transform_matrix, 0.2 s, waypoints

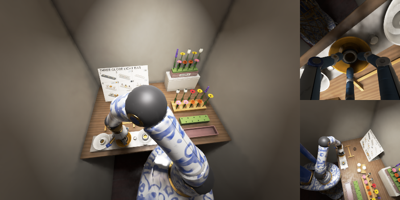R 204 383 71, 0 0 -100, 76 64 0, 39, tips 0 -27 147, 24 14 146, -24 14 146. Base. Camera 14 164 777, 61 11 -79, 17 -98 0
matrix: -0.645 0.764 0.003 0.204 0.764 0.645 0.004 0.383 0.001 0.005 -1.000 0.071; gripper: 0.039; thumb: 0.000 -0.027 0.147; index: 0.024 0.014 0.146; middle: -0.024 0.014 0.146
base: 0.000 0.000 0.000

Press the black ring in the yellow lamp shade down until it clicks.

matrix: -0.645 0.764 0.003 0.204 0.764 0.645 0.003 0.383 0.001 0.004 -1.000 0.071; gripper: 0.035; thumb: 0.000 -0.024 0.146; index: 0.022 0.013 0.146; middle: -0.022 0.013 0.146
